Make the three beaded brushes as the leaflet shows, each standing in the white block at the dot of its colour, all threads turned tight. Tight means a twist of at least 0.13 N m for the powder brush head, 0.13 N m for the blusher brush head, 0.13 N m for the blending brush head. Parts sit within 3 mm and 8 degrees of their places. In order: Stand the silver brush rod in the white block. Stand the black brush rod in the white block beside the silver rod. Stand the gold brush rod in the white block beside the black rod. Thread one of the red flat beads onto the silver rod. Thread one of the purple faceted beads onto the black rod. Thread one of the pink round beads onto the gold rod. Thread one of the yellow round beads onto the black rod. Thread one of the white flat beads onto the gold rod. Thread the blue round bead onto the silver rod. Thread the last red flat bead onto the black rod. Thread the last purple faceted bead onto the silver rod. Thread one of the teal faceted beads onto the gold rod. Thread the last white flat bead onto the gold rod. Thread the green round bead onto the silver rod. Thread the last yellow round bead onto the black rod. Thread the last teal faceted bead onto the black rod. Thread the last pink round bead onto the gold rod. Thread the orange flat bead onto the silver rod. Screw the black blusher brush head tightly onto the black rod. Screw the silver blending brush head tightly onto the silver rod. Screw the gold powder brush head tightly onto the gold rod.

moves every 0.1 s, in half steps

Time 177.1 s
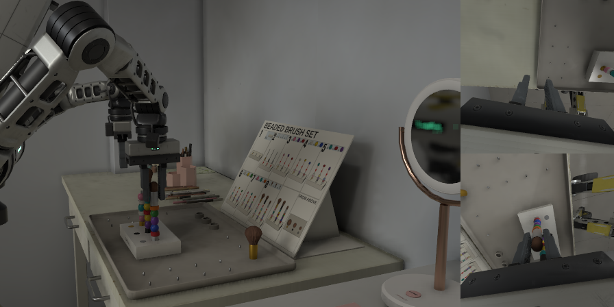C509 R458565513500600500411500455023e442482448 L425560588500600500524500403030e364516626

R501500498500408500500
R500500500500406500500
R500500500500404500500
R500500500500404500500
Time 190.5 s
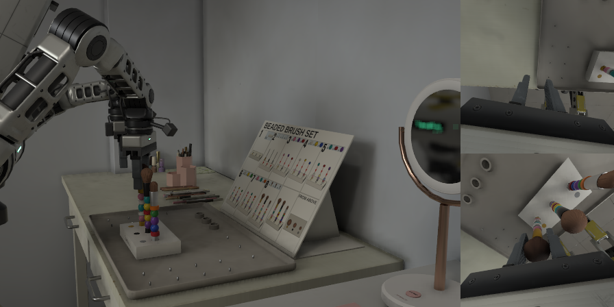C509 R446564540500600500484500401035e432480476 L425560588500600500524500403030e364516626

R500502500500604500500e496498502
R500502500500604500500e500500500
R500502500500598500500
R500502500500560500500
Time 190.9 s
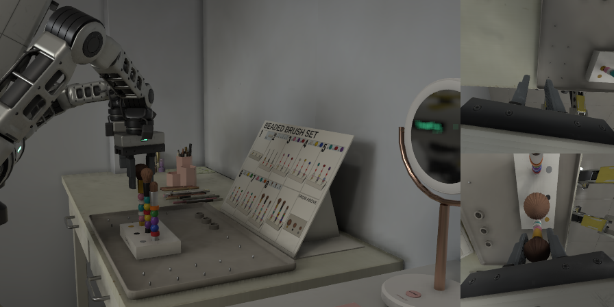C509 R446564540500600500415500448035e430479476 L425560588500600500524500403030e364516626

R500502500500522500500
hold
hold
R500502500500452500510
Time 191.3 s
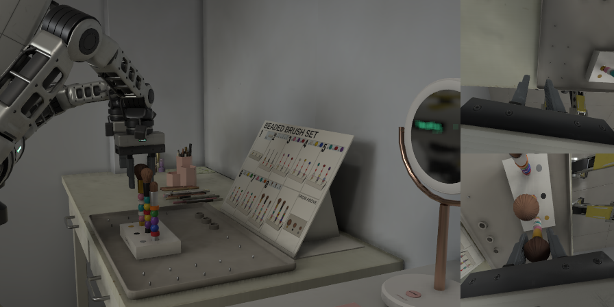C509 R446564540500600500410500457035e429478477 L425560588500600500524500403030e364516626

R500502500500406500508
R500500500500388500500
R500498500500388500500
R499500502500388500500
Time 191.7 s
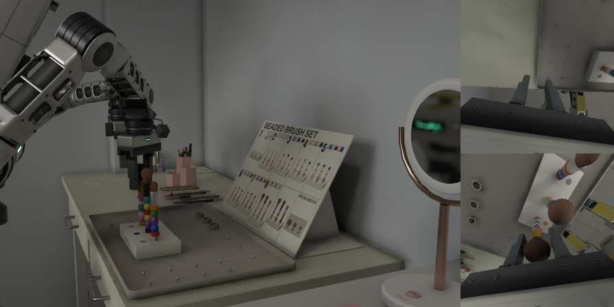C509 R446564540500600500464500407043e438483473 L425560588500600500524500403030e364516626

R502500501500388500500
R500500500500390500500
R500500500500390500500
R500500500500388500500
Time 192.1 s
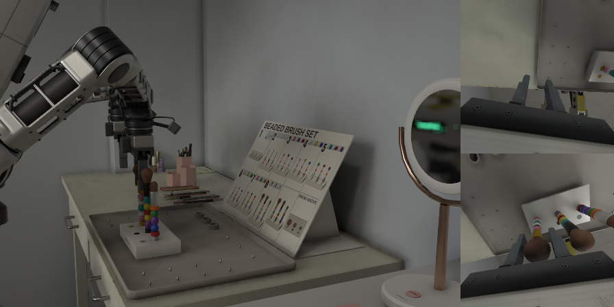C509 R446564540500600500535500406043e445490471 L425560588500600500524500403030e364516626

R500500500500388500500
R500502500500390500500e521526495
R500502500500390500500
R500500500500390500500
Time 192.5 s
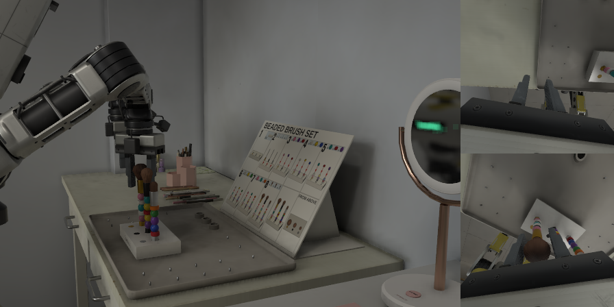C509 R446564540500600500596500472043e450496469 L425560588500600500524500403030e364516626

R500500500500390500500
R500500500500388500500
R500500500500388500500e513522499
R500500500500390500500
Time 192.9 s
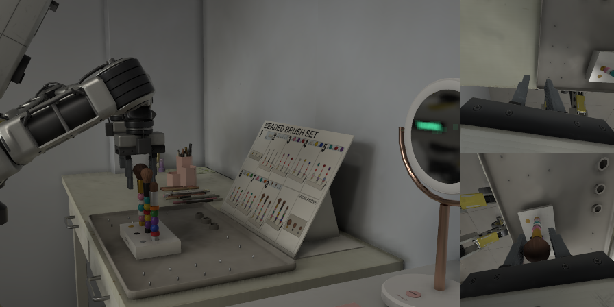C509 R446564540500600500585500552043e454502469 L425560588500600500524500403030e364516626

R500500500500390500500
R500502500500388500500
R500500500500388500500
R499500502500390500500e506516502
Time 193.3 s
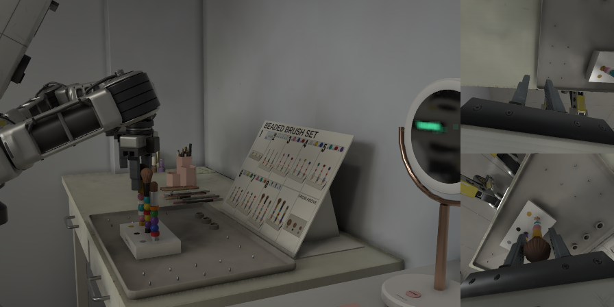C509 R446564540500600500519500598043e457508468 L425560588500600500524500403030e364516626

R499500502500390500500
R498500499498388499500
R500500500498388499500
R500502500500388500500
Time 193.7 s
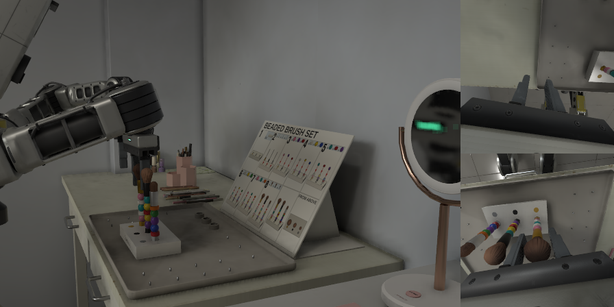C509 R446564540500600500440500580043e458512469 L425560588500600500524500403030e364516626

R500500500500390500500
R500500500500390500500
R500500500500396500500e502510504
R500500500498434499500
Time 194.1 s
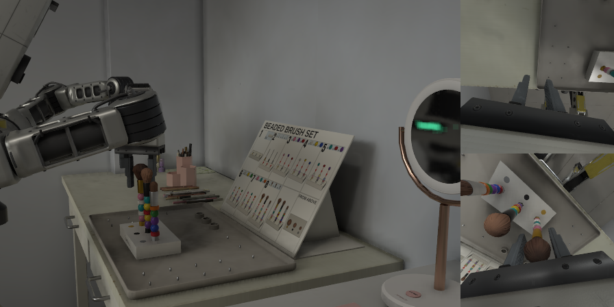C509 R446564540500600500401500512043e459516469 L425560588500600500524500403030e364516626

hold
R500500500500496500500
hold
hold
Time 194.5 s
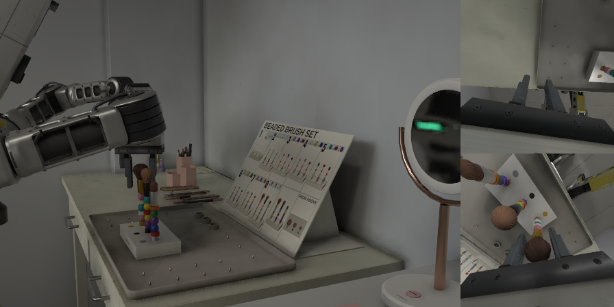C509 R446564540500600500400500501043e459516469 L425560588500600500524500403030e364516626

R499502502500548500460
R500502500500594500460
R500500500500610500463
R500500500500610500500
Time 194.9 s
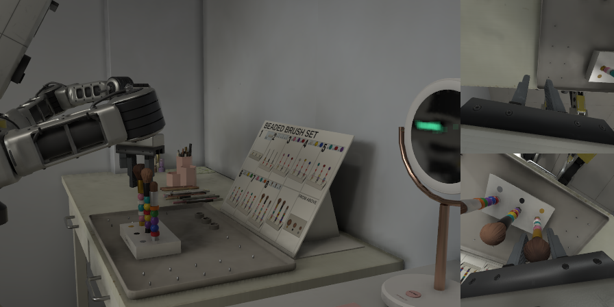C509 R446564540500600500410500544036e459514469 L425560588500600500524500403030e364516626

R500500500500610500500e493478500
R500500500500610500500
R500500500500612500500
R500500500500612500500
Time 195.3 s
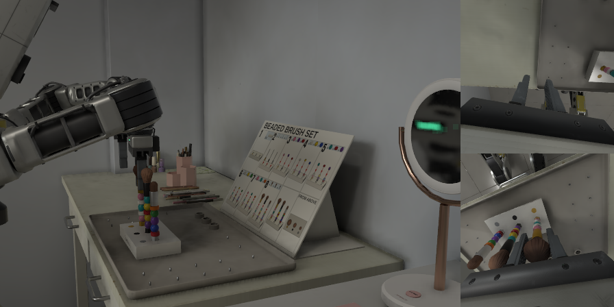C509 R446565540500600500482500598035e457510469 L425560588500600500524500403030e364516626

R500500500500610500500e490474498
R500500500500610500500
R500500500501610498500
R500500500501610498500
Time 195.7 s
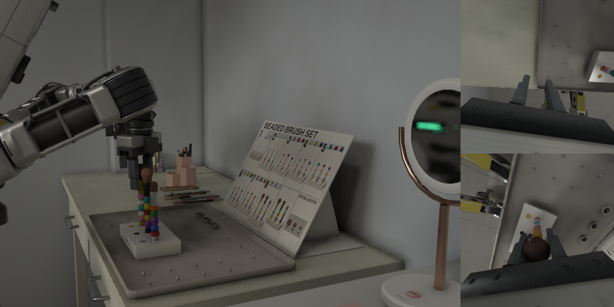C509 R446565540500600500560500580035e455505469 L425560588500600500524500403030e364516626

R500500500500612500500
R502500501500612500500e484470501
R500500500500610500500
R500500500501610498500
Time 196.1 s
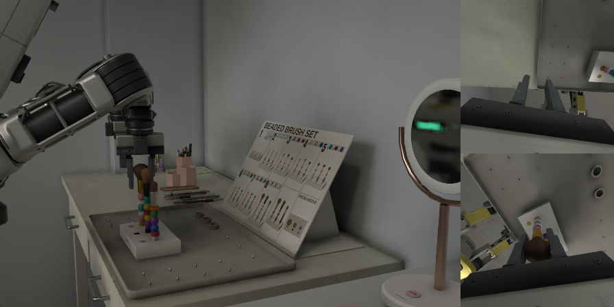C509 R446565540499600500599501510035e452499469 L425560588500600500524500403030e364516626

R500500500501610498500
R500500500500612500500
R500500500498612499500e474468509
R500500500498610499500
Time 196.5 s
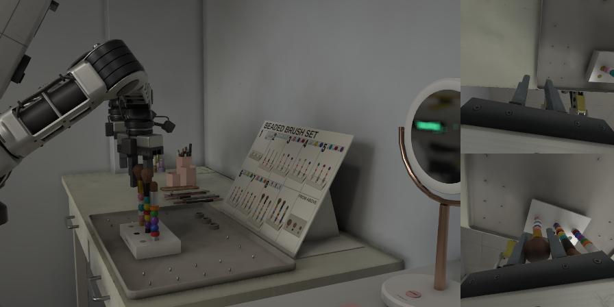C509 R446565540500600500581500442035e448493470 L425560588500600500524500403030e364516626

R500500500500610500500
R500500500500610500500
R500500500500610500500e466468513
R500500500500610500500
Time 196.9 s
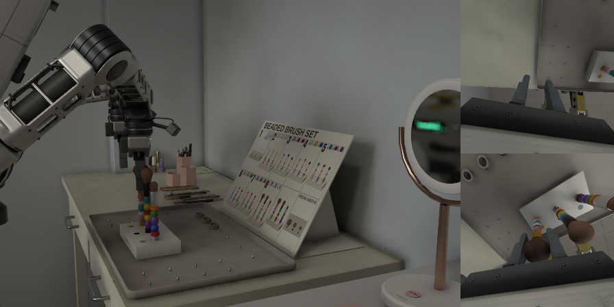C509 R446565540500600500502500400035e442487471 L425560588500600500524500403030e364516626

R500500500500612500500
R500500500500612500500
R500498500500610500500
R500498500500602500500
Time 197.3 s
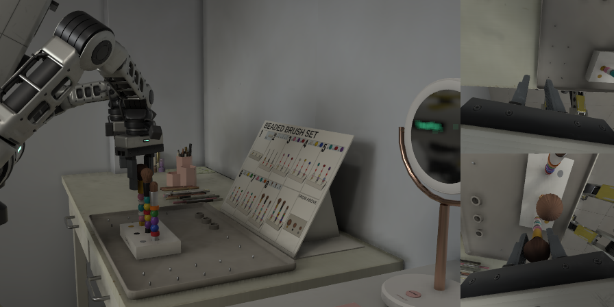C509 R446565540500600500428500431035e435481474 L425560588500600500524500403030e364516626

R500498500500564500500
R500498500498524499500
hold
hold
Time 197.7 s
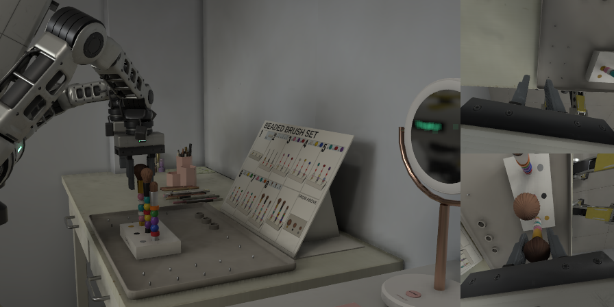C509 R446565540500600500411500455036e431479476 L425560588500600500524500403030e364516626

hold
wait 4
R500498500500454500510
R500498500500408500508
R501500498499390502500
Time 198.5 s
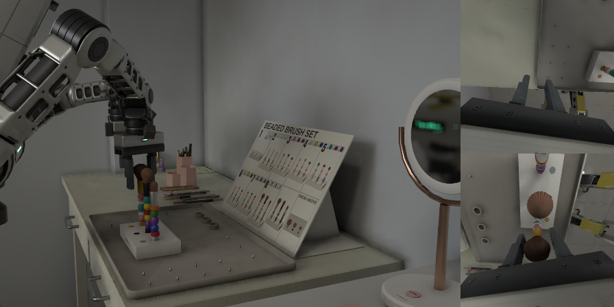C509 R446564540500600500431500428044e435481474 L425560588500600500524500403030e364516626

R500502500500388500500
R500500500500388500500
R500500500500390500500e529524491
R500500500500390500500
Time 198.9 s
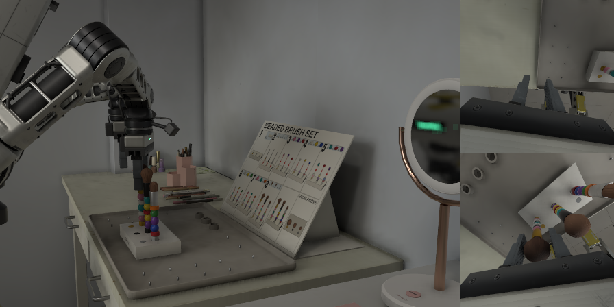C509 R446564540500600500507500400044e443487471 L425560588500600500524500403030e364516626

R500500500500390500500
R500502500500390500500
R500500500500388500500
R500500500500388500500
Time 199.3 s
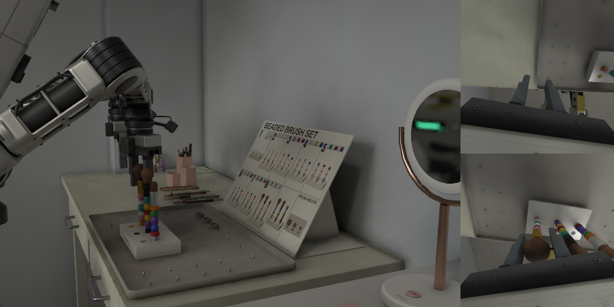C509 R446564540500600500578500438044e449494470 L425560588500600500524500403030e364516626

R500500500500390500500e518526495
R501500498500390500500
R500500500500388500500
R500502500500388500500
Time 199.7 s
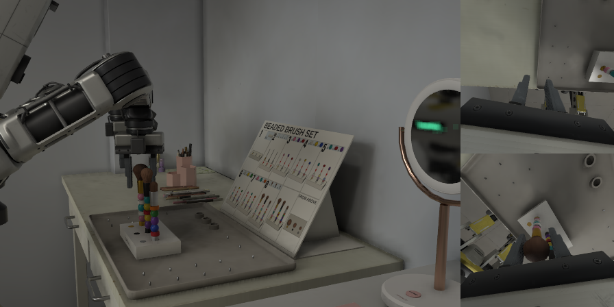C509 R446564540500600500599500516044e453500469 L425560588500600500524500403030e364516626

R500502500500390500500e513522499
R500500500500390500500
R500500500500390500500
R500500500500388500500
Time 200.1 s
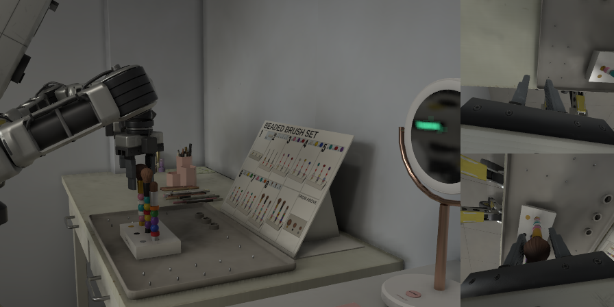C509 R446564540500600500556500583044e456506468 L425560588500600500524500403030e364516626

R500500500500388500500
R500500500500390500500e506518502
R500500500500390500500
R500500500500388500500
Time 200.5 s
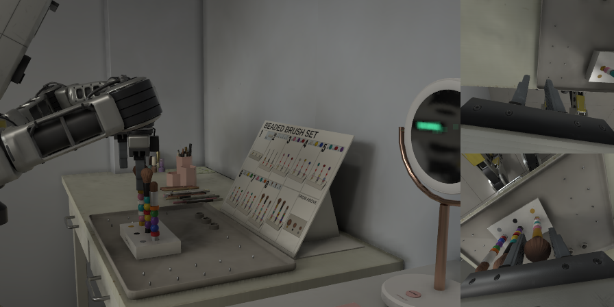C509 R446564540500600500476500597044e458510469 L425561588500600500524500403030e364516626

R500502500500388500500
R500500500500390500500
R500500500498390499500e503512502
R500500500500388500500
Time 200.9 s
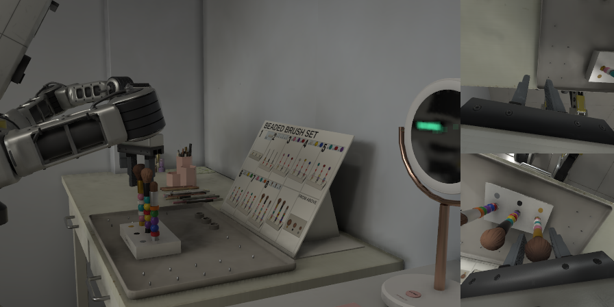C509 R446564540500600500412500548044e459515469 L425560588500600500524500403030e364516626

R500500500500396500500
R500500500500434500500
hold
hold
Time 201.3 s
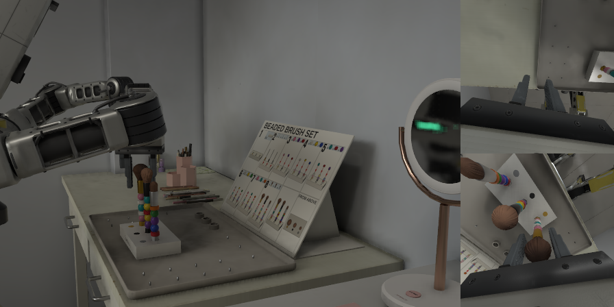C509 R446564540500600500400500500044e460517469 L425560588500600500524500403030e364516626

hold
R500500500500546500460
R500500500500592500460
R500500500500610500463e494478498
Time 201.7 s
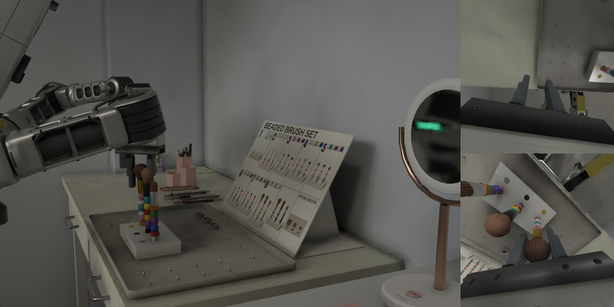C509 R446564540500600500405500532036e459516469 L425560588500600500524500403030e364516626

R500500500500610500500
R500500500500612500500
R500500500500612500500
R500500500500612500500
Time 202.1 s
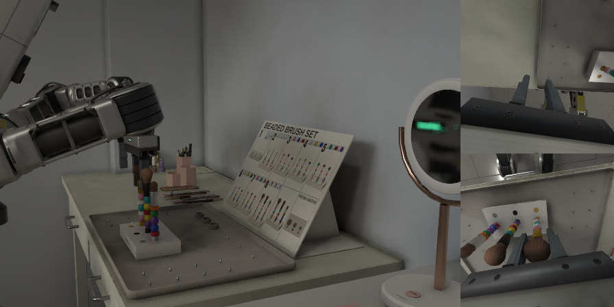C509 R446564540500600500460500592036e458512469 L425560588500600500524500403030e364516626

R500500500500612500500e491476499
R500500500500610500500
R500500500500610500500
R500500500500612500500
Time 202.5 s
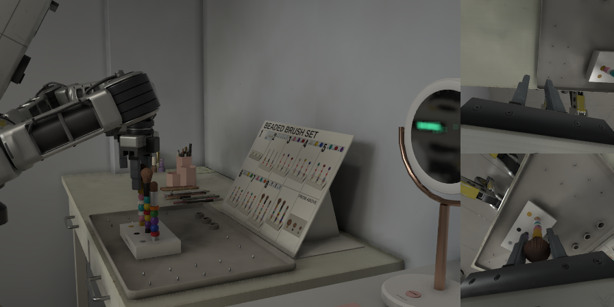C509 R446564540499600500540500591036e456507468 L425560588500600500524500403030e364516626

R500500500500612500500e487472501
R500500500500610500500
R500500500498610499500
R500500500498612499500
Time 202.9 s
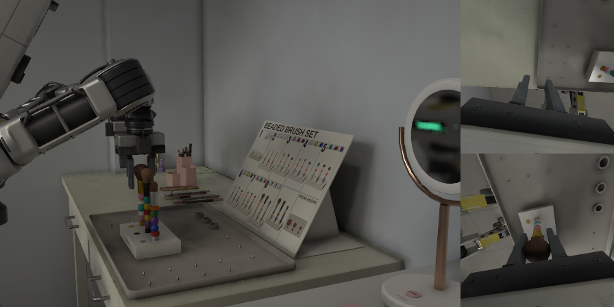C509 R446564540499600500591501542036e454502469 L425560588500600500524500403030e364516626

R500500500500612500500
R500500500501610498500e480468501
R500500500501610498500
R500500500498612499500
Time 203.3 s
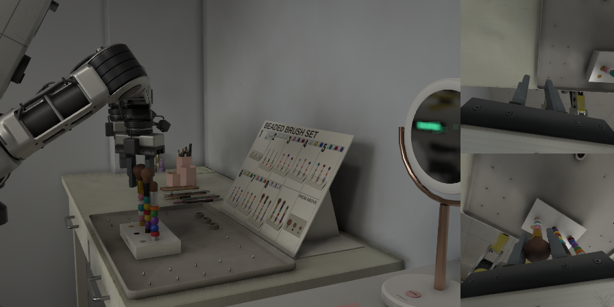C509 R446564540500600500592500461036e450495469 L425560588500600500524500403030e364516626

R500500500500612500500
R501500498500610500500
R500500500500610500500e469466510
R500500500498612499500
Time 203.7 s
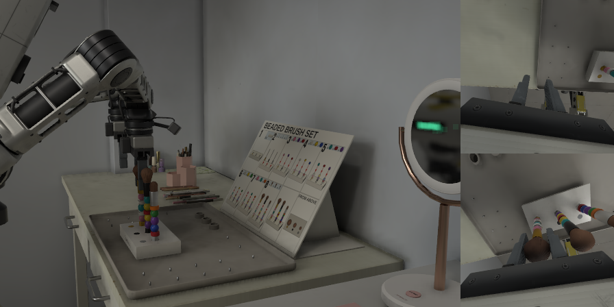C509 R446565540500600501524501403036e445489470 L425560588500600500524500403030e364516626

R500500500498612499500
R500500500500610500500
R500500500500610500500
R500500500500610500500
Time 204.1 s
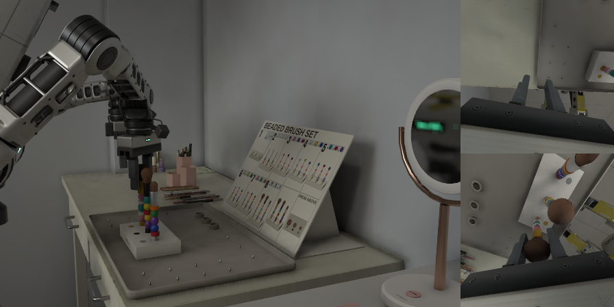C509 R446565540500600500444500417036e437483473 L425560588500600500524500403030e364516626

R500500500500604500500
R500500500500566500500
hold
hold
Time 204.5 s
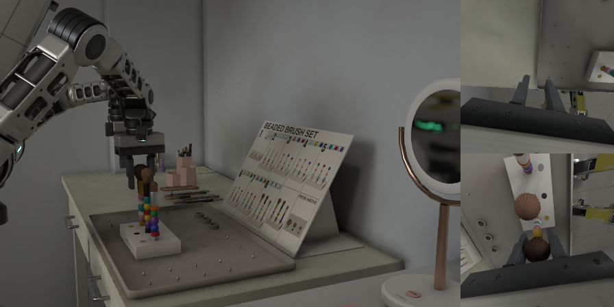C509 R446565540500600500411500454036e433480475 L425560588500600500524500403030e364516626

hold
R500500500500454500510
R500500500500408500508
R501500498500390500500
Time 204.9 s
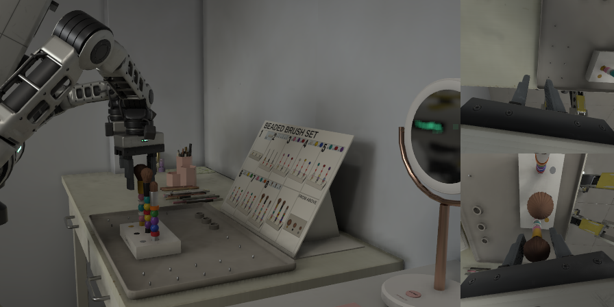C509 R446565540500600500431500427044e436482474 L425560588500600500524500403030e364516626

R501500498500390500500
R500500500500390500500e531526490
R502500501500388500500
R500500500500388500500
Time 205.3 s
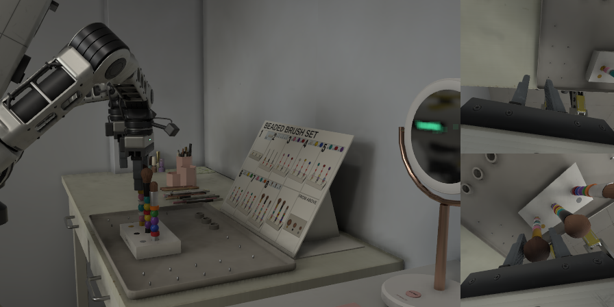C509 R446564540500600500507500400044e444488471 L425560588500600500524500403030e364516626

R500502500500390500500
R500500500500390500500
R500500500500390500500
R500500500500388500500e517524497
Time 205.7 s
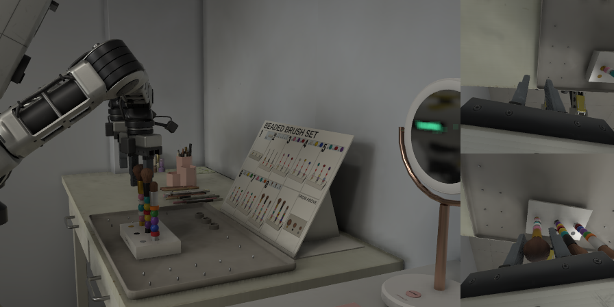C509 R446564540500600500578500438044e450495469 L425560588500600500524500403030e364516626

R500502500500388500500
R500500500500390500500
R500500500500390500500
R499500502500388500500
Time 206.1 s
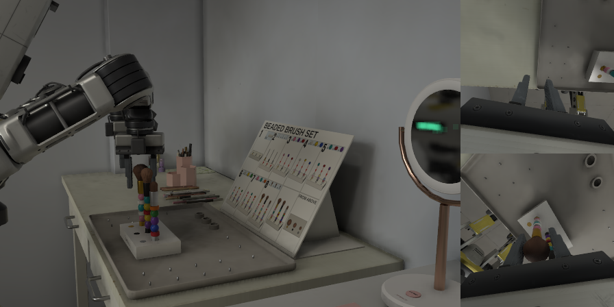C509 R446564540500600500600500505044e453501469 L425560588500600500524500403030e364516626

R499502502500388500500e513522499
R500500500500390500500
R501500498500390500500
R500500500500388500500
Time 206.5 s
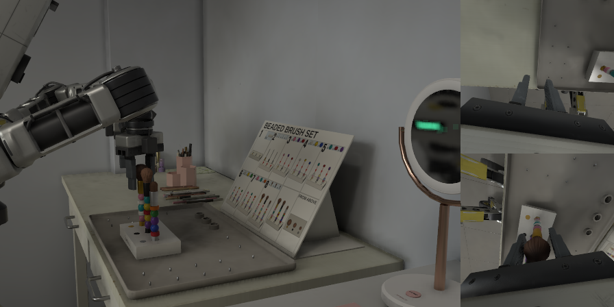C509 R446564540500600500555500584044e456506469 L425560588500600500524500403030e364516626

R500500500500388500500
R500500500500390500500e506518502
R500502500500390500500
R499500502500388500500
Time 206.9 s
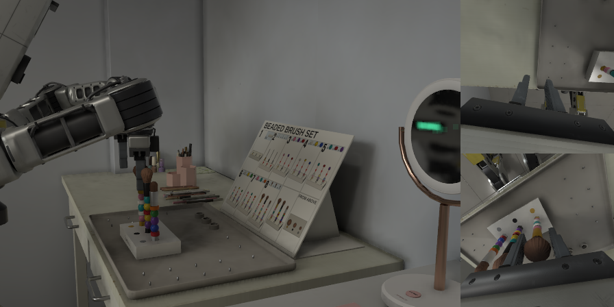C509 R446564540500600500486500599044e458511469 L425561588500600500524500403030e364516626

R498500499500388500500
R500500500500390500500
R500500500498390499500e503512502
R500502500498388499500
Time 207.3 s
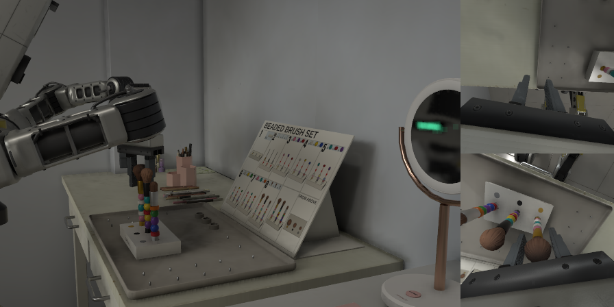C509 R446565540500600500412500548044e459515469 L425560588500600500524500403030e364516626

R500500500500396500500
R500500500500436500500
R500500500500476500500
hold
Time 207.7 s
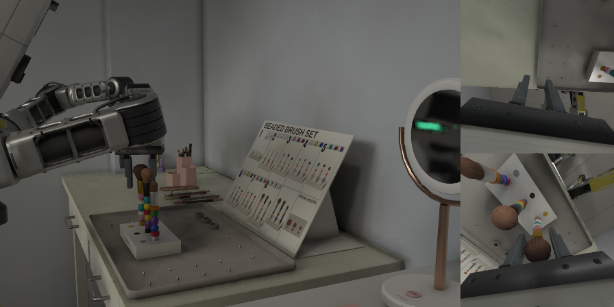C509 R446565540500600500400500499044e460517469 L425560588500600500524500403030e364516626

hold
R500500500500548500460
R500500500500594500460
R500500500500610500490e494478498
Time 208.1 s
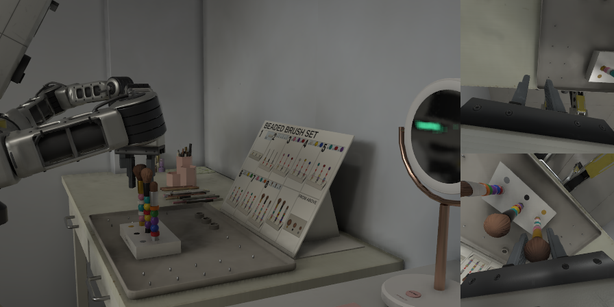C509 R446565540500600500403500522036e459516469 L425560588500600500524500403030e364516626

R500500500500610500490
R500500500500612500490
R500500500500612500500
R500500500500612500500
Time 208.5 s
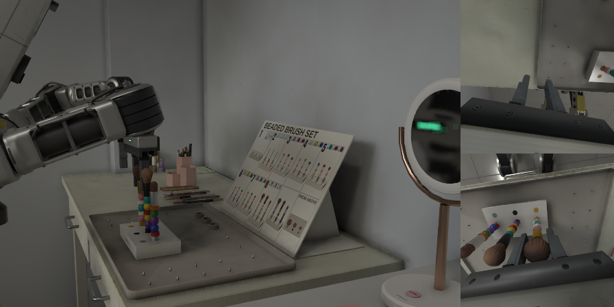C509 R446565540500600500450500587035e458512469 L425560588500600500524500403030e364516626

R500500500500610500500e492476497
R500500500500610500500
R500500500500612500500
R500500500500612500500
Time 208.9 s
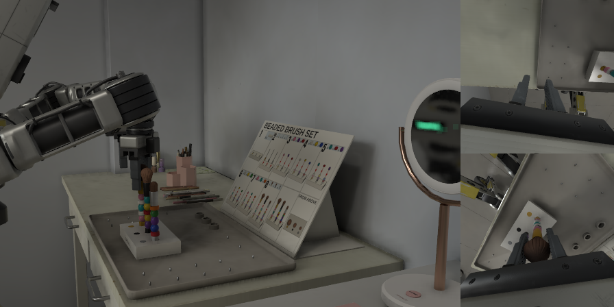C509 R446565540500600500530500595035e457507469 L425560588500600500524500403030e364516626

R500500500501610498500
R500500500501610498500e486470500
R500500500500612500500
R502500501500612500500
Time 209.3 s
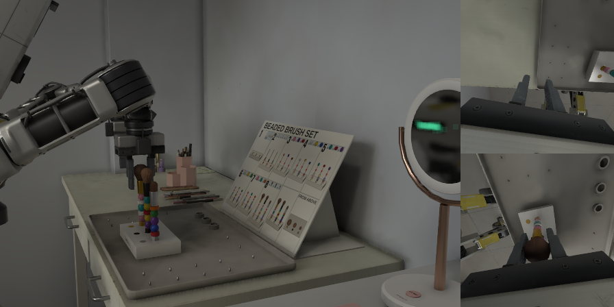C509 R446565540500600500595500532035e454502469 L425560588500600500524500403030e364516626

R502500501500612500500
R500500500500612500500e480470503
R500500500498610499500
R500500500498610499500
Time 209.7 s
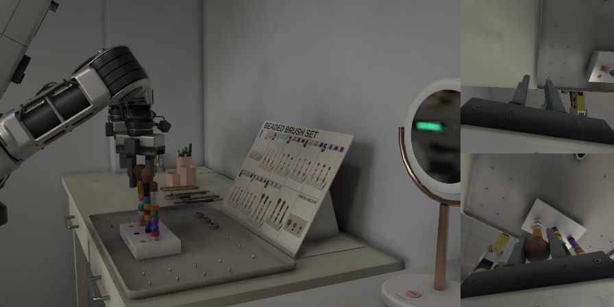C509 R446565540500600500588500452035e450496469 L425560588500600500524500403030e364516626

R501500498500612500500
R501500498501612498500
R500500500498610499500
R500500500498610499500e466466513
